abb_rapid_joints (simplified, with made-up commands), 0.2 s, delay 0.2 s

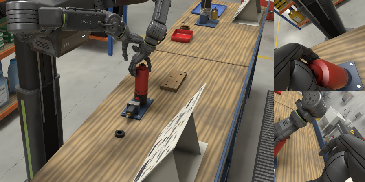R joints 129 47 -120 125 108 -30 9, 429 -44 325, 3 17 -99, 46 88 16, 38, tips 12 5 105, 13 73 106, 6 36 62, -8 34 55, -18 33 50. L joints 105 43 -117 118 115 -67 -86, 377 134 165, 22 13 -97, 83 50 26, 55, tips 13 -7 104, 18 -74 105, 3 -74 105, -11 -67 102, -23 -69 92. Torso joints 790. Base. Camera 1070 -1224 920, -41 77 -49, 87 48 4
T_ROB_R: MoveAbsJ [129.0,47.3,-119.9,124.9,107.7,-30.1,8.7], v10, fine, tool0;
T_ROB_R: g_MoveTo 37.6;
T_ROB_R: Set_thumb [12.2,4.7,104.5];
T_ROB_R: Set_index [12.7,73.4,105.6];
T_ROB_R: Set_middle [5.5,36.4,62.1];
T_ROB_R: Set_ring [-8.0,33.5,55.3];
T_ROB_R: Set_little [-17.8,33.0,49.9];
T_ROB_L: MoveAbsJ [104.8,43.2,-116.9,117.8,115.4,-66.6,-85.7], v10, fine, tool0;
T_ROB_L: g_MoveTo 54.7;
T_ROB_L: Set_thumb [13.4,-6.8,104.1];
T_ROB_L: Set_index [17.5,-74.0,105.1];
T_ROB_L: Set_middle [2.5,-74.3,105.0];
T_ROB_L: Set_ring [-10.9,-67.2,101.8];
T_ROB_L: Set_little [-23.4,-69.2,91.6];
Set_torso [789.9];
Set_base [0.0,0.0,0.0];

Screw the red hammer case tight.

T_ROB_R: MoveAbsJ [129.1,47.4,-119.9,125.1,107.7,-30.1,8.9], v10, fine, tool0;
T_ROB_R: g_MoveTo 37.9;
T_ROB_R: Set_index [12.8,73.8,105.5];
T_ROB_R: Set_middle [5.5,36.4,62.2];
T_ROB_R: Set_ring [-8.1,33.6,54.8];
T_ROB_R: Set_little [-17.4,33.3,49.3];
T_ROB_L: MoveAbsJ [112.1,31.9,-124.8,117.2,115.9,-75.3,-131.6], v300, fine, tool0;
T_ROB_L: g_MoveTo 40.0;
T_ROB_L: Set_thumb [11.6,-37.0,98.1];
T_ROB_L: Set_index [16.8,-53.4,103.1];
T_ROB_L: Set_middle [3.7,-61.9,103.2];
T_ROB_L: Set_ring [-10.5,-63.7,101.3];
T_ROB_L: Set_little [-23.4,-69.0,91.6];
Set_base [0.1,0.1,0.0];
